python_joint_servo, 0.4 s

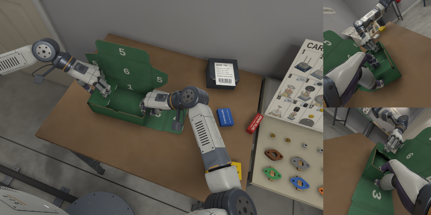R joints 46 42 -50 90 105 -69 -61, 515 -121 825, -4 26 -96, 0 96 26, 0, tips 11 44 123, 23 55 126, 8 56 126, -10 43 56, -22 42 50. L joints 59 45 -64 99 103 -58 -47, 510 80 868, 1 -22 -97, -5 97 -22, 45, tips 15 -16 124, 23 -76 125, 6 -76 125, -10 -41 65, -22 -40 58. Torso joints 633. Camera 189 -283 1513, 47 16 -87, 34 -94 1
right.servo_j([0.806, 0.735, -0.876, 1.570, 1.827, -1.205, -1.065])
right.gripper.move(0.000)
right.move_thumb(0.011, 0.044, 0.123)
right.move_index(0.023, 0.055, 0.126)
right.move_middle(0.008, 0.056, 0.126)
right.move_ring(-0.010, 0.043, 0.056)
right.move_little(-0.022, 0.042, 0.050)
left.servo_j([1.027, 0.781, -1.122, 1.729, 1.801, -1.010, -0.820])
left.gripper.move(0.045)
left.move_thumb(0.015, -0.016, 0.124)
left.move_index(0.023, -0.076, 0.125)
left.move_middle(0.006, -0.076, 0.125)
left.move_ring(-0.010, -0.041, 0.065)
left.move_little(-0.022, -0.040, 0.058)
torso.move(0.633)

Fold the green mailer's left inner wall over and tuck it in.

right.servo_j([0.806, 0.729, -0.882, 1.551, 1.834, -1.222, -1.063])
right.move_thumb(0.018, 0.070, 0.111)
right.move_index(0.020, 0.040, 0.120)
right.move_middle(0.005, 0.042, 0.118)
right.move_ring(-0.011, 0.043, 0.056)
right.move_little(-0.022, 0.042, 0.051)
left.servo_j([1.143, 0.698, -1.229, 1.719, 1.626, -1.130, -0.633])
left.gripper.move(0.042)
left.move_thumb(0.015, -0.019, 0.124)
left.move_ring(-0.010, -0.040, 0.066)
left.move_little(-0.021, -0.039, 0.060)
